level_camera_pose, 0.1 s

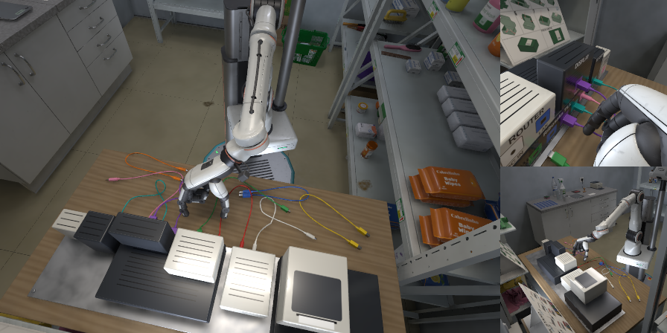R -105 721 318, -1 91 -41, -100 0 2, 66, tips 22 5 177, 21 122 178, 9 62 105, -14 57 94, -30 55 84. Base. Camera 810, 5 82 57, 100 -5 0
R474680329499591459400500502066t500500500i500500500m500500500r500500500l500500500 B500500500

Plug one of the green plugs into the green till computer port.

R474681330499591458400500502051t500512500i500489496
